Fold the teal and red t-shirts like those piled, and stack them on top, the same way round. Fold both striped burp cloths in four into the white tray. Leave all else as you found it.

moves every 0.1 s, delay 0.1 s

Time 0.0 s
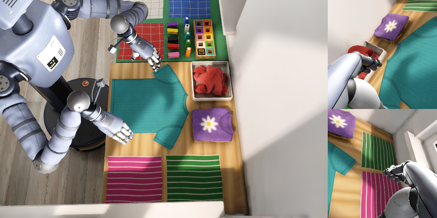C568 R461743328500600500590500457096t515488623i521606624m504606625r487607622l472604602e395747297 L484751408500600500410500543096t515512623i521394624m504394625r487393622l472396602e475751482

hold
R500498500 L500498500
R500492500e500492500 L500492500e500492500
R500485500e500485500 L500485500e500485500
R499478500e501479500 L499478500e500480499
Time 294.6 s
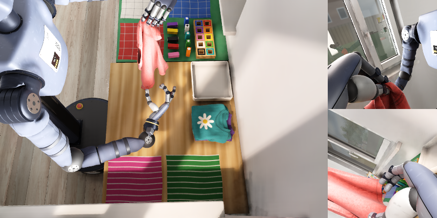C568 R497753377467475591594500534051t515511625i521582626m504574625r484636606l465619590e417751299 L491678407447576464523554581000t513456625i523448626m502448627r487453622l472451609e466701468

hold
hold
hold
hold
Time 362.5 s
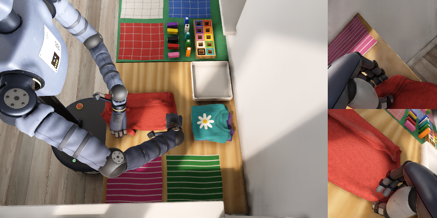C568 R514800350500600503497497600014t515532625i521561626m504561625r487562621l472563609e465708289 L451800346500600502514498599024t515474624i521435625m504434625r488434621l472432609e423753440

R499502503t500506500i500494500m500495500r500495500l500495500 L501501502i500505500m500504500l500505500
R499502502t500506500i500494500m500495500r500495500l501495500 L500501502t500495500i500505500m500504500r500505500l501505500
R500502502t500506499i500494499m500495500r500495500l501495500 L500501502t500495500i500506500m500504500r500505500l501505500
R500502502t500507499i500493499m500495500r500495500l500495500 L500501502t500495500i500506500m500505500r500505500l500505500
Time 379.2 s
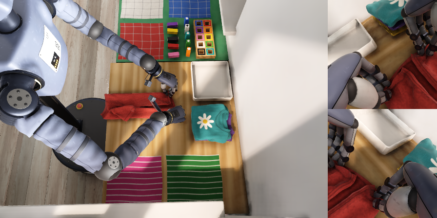C568 R519799365494598520590497544001t516534625i521549625m504552626r487548622l472549610e460715287 L513799393501598479401504514001t515464625i522446626m504450626r487453621l472448609e423751454

Rt503536485i498484493m501492495r500499500 Lt500493499
Rt504538481i498482491m501490494 Lt501485495i498509497m501505497
Rt504538482i497481491 Lt502473489i497515494m501508495
Lt504464482i497521491m501511494
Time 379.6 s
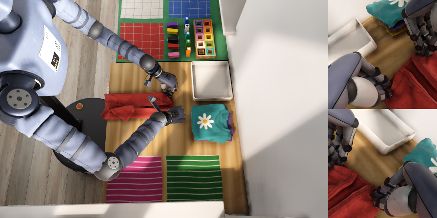C568 R519799365494598520590497544000t516538625i522550626m504551625r487547622l472549610e460715287 L513799393501598479401504514000t515463625i522448626m504451626r487453621l472451609e423751454

Rt504536482
hold
hold
hold
hold
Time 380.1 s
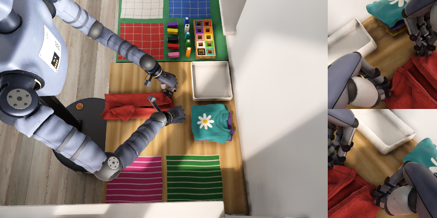C568 R519799365494598520590497544000t516539625i522551626m503551625r487547622l472549610e460715287 L513799393501598479401504514000t515462625i521449626m506453626r487453621l472451609e423751454

R502495500 L502495500500501500500
R504488500500501499500 L504489500
R504483500501502499500 L505485500500502499500
R502482500501502499500e501491494 L504484500500502499500
R501481500 L502482500500502499500
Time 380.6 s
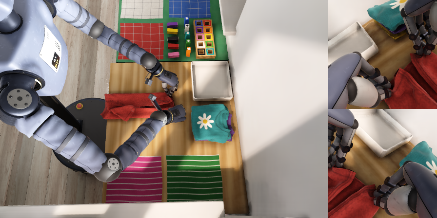C568 R520795365495598521590496542000t515540625i522551626m503551625r487547622l472549610e460714285 L514796393501598479401504515000t515462625i521449626m506454625r487453621l472451609e424750455

R501481501500502499500 L501482500
R500480500 L501483500500502499500
R498478500500502500500 L500482500
R498476500501502499500 L499480500500503500500
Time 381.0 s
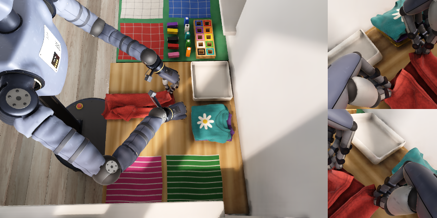C568 R521787365497598521591495540000t515540625i522551626m503551625r487547622l472549610e460710283 L515788393502598479402506518000t515462625i521449626m506454625r487453621l472451609e426749457

R496476500501502499500 L499480500499503500500
R495477499500503500500 L499481500499503499500
R495477500500503500500 L498481500
R494478500500502499500 L497481500500502499500
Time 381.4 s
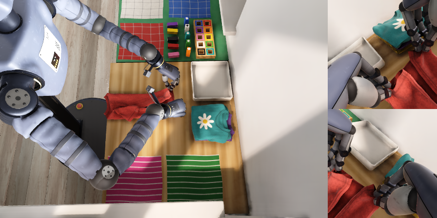C568 R519776365498598522593493537000t515540625i522551626m503551625r487547622l472549610e459707279 L515780393502598478403507522000t515462625i521449626m506454625r487453621l472451609e428747459

R493479501500501499500e499491493 L496483500
R491480500500501500500e499491493 L494484500500502500500
R489481500500502500500e497493492 L493484500500502500500
R487482500e496494492 L491484499500502499500
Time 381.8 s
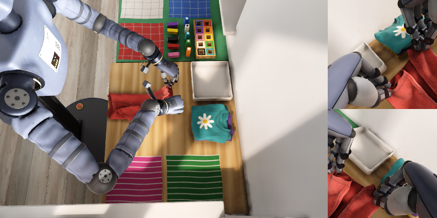C568 R516767365500598522594492534000t515540625i522551626m503551625r487547622l472549610e458704276 L513772393502598478403508524000t515462625i521449626m506454625r487453621l472451609e429746461

R487484500500501499500e496495493 L491486499
R492490500 L494492500
L498497500
hold
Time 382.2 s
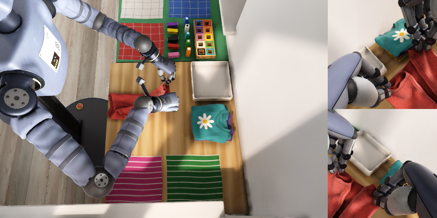C568 R511761365502598522594491532000t515540625i522551626m503551625r487547622l472549610e456702273 L510766393503598478404509526000t515462625i521449626m506454625r487453621l472451609e428746462

hold
hold
hold
hold
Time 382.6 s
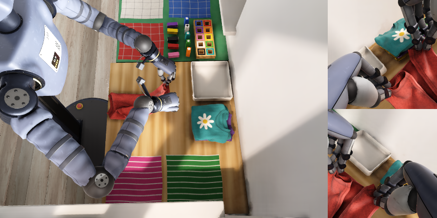C568 R512761365501598522594491533000t515540625i522551626m503551625r487547622l472549610e456702273 L510767393503598478404508526000t515462625i521449626m506454625r487453621l472451609e428746462

hold
R488499500501501499500 L490500500499501499500
R477499500501501498500 L479499500499501498500
R471499500501501497500 L473498500499501497500
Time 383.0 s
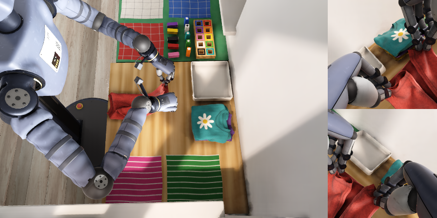C568 R508761365502597523594490532000t515540625i522551626m503551625r487547622l472549610e455702272 L507767393503597477404509526000t515462625i521449626m506454625r487453621l472451609e427746463

R470499500 L473498499499501497500
R471500500501501498500 L474500500499501497500
R473501500501501497500e489506493 L475500500499502497500
R473501500501502497500e489506494 L475500500499502498500
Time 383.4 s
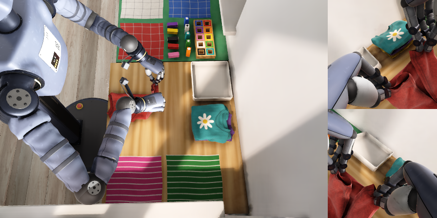C568 R496761365506597524594486530000t515540625i522551626m503551625r487547622l472549610e450706268 L496766393508597476405514528000t515462625i521449626m506454625r487453621l472451609e418749466

R472501500501501497500e488508495 L475501500499501497500
R471503499501501496500e486510495 L474503499499501497500
R470506499501501496500 L474506500499501497500
R470511500501501496500 L474510500499501496500e472499511
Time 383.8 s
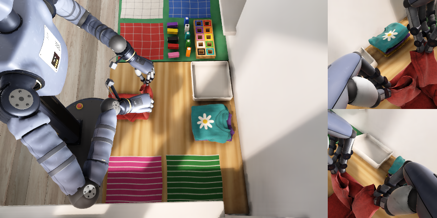C568 R484761365512596526594480528000t515540625i522551626m503551625r487547622l472549610e444709266 L485767392512596474406519529000t515462625i521449626m506454625r487453621l472451609e408750470

R470517500501501496500 L474515500499501495500
R470521500501501495500 L474517500498502495500
R471522499501501495500 L474518500498502496500
R471522500501501496500 L475519500499501496500
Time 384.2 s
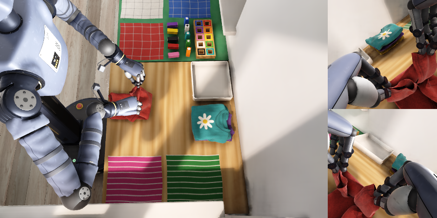C568 R472769364519594527593474526000t515540625i522551626m503551625r487547622l472549610e436717264 L474773392518594472408526531000t515462625i521449626m506454625r487453621l472451609e394749474

R473522500501502496500e482516502 L477518500499501495500
R475521499501501496500e484513502 L478517500498501496500
R476519500501501496500e483513502 L479517501498501496500
R477519500501501496500e483513503 L480516500499501496500
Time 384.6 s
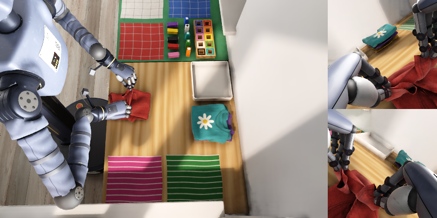C568 R461778364525593528591468524000t515540625i522551626m503551625r487547622l472549610e428724265 L464780392523592470411532531000t515462625i521449626m506454625r487453621l472451609e380747475

R477520500501501496500e484512504 L480516500499501497500
R479520499501501497500 L480516500499501497500
R481518500501501497500 L482515500499501497500
R488511500 L489510500
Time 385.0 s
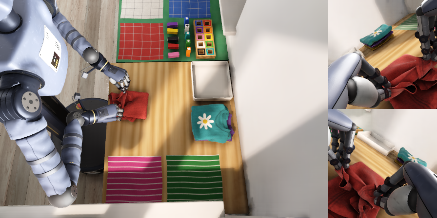C568 R451786364531591529590463522000t515540625i522551626m503551625r487547622l472549610e421729266 L456787392527591468413538532000t515462625i521449626m506455625r487453621l472451609e368744474

hold
hold
hold
hold
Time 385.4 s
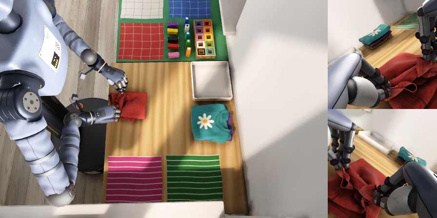C568 R449788364532590529590461522000t515540625i522551626m503551625r487547622l472549610e419730267 L454789392528590468413538532000t515462625i521449626m506455625r487453621l472451609e365743473

hold
hold
R500500499
hold
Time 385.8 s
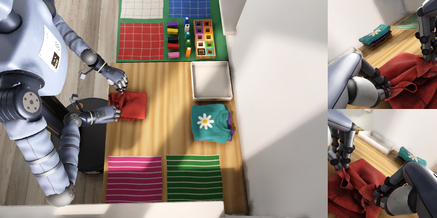C568 R449788364532590529590461522000t515540625i522551626m503551625r487547622l472549610e419730267 L454789392528590468413538532000t515462625i521449626m506455625r487453621l472451609e365743473

hold
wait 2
R497504499500501498500 L495505500499501498500
R494508498501501496500 L490509499498501496500
R493509498501501496500 L488509499498501496500
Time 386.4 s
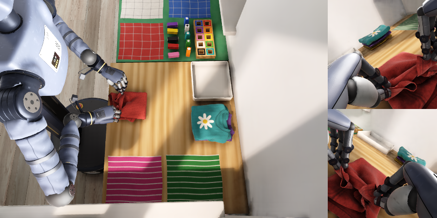C568 R449789363534590529589460521000t515540625i522551626m503551625r487547622l472549610e418731267 L453790392529590466414540533000t515462625i521449626m506455625r487453621l472451609e364743473

R493508498 L490507499
R495506499500500498500 L493506500500500499500
R497504499 L495505500500500499500
R499502500
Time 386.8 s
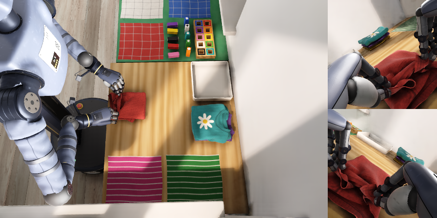C568 R446792363537588530587456520000t515540625i522552626m503551625r487547622l472549610e415732268 L449793391532588465416543532000t515462625i521449626m506455625r487453621l472451609e357741469

hold
R500500500
L500500500
hold
R500500500500500501500t504532484i497481491m501492496r500502500l500501500 L499500500500500501500t504467484i498519492m499506496r500499501l500499500
R500499500500500503500t502516493i499494497m501502499r499510501l499505500 L499499500501500503500t502483492i499506497m499496499r499491501l498492501
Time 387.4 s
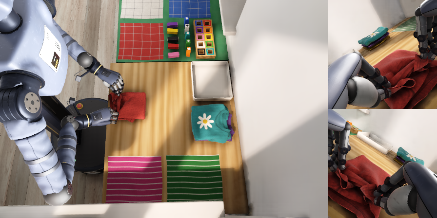C568 R446792363537588530587456520000t515540625i522552626m503551625r487547622l472549610e415732268 L449793391532588465416544532000t515462625i521449626m506455625r487453621l472451609e356741468

R500499500499500505500t500492499i499511500m501511500r499520501l498517501 L500498500502500504500t500505498i500488500m499483501r499484501l498482501
R499499500499500506500t500480500i499515499m501515500r499522500l500523500 L500499500502500505500t500517499i501482500m500472503r499475501l501476500
R499499500499500506500t500478500i499519499m500519500r501515499l501517499 L499499500502500506500t500520501i500481499m500477501r501483500l502483499
R499498499498500506500t500486500m500513500r501508499 L498498500502500506500t500514501i500487499m500489499r501492499
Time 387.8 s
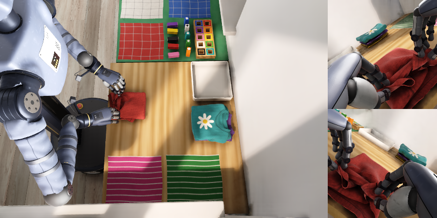C568 R446792363532590529590462521011t515534624i521560626m504561625r486565623l470565610e416732267 L448793391528590467414538533013t515466623i521439626m504438626r486436623l471434610e359742471

R499498500498500506500t500496500i500506500m500506500l501504499 L499498500502500505500t500504500i500495499r501498499
R500499500499500505500e507498500 L499499500502500505500i500499500l500499500
R500499500499500504500m500499500 L499499500502500505500
Rt500501500
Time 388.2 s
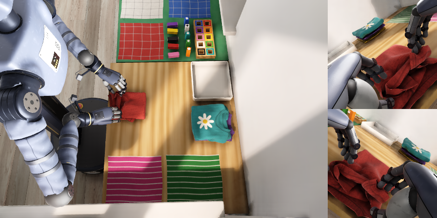C568 R445792362524593527593470521037t515521624i521573625m504573625r487573622l472574609e418731267 L447793391520593470411530534037t515479624i521427625m504427625r488427622l472426609e363742474

R500499500500500501500
hold
hold
hold
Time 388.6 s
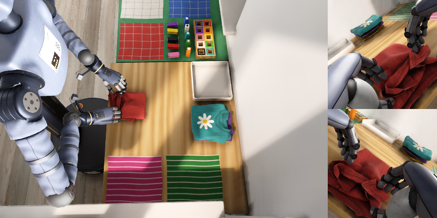C568 R445791362522594526594472522036t515521624i521573625m504572625r487573622l472575609e419730267 L447792391518594471410528534037t515479624i521427626m504427625r488427622l472425609e365743474

R498501501499499504500 L499501499502499504500
R497501501498499509500 L497501498504499508500
R497500501498499510500 L496501497504499509500e513505500
R496500500498498509500 L496501498503498509500
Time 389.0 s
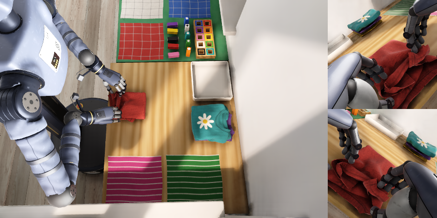C568 R444792362514596525595481523036t515521624i521573625m504572625r487573622l472575609e420730267 L446793391511596474408520534037t515479624i521427626m504427625r488427622l472425609e367744474

R495501500498498507500 L495501499502498508500
R495501500498498506500 L494501498502499506500
R495501501499498505500 L493501498502499505500
R494501500499499505500 L492502499502498505500
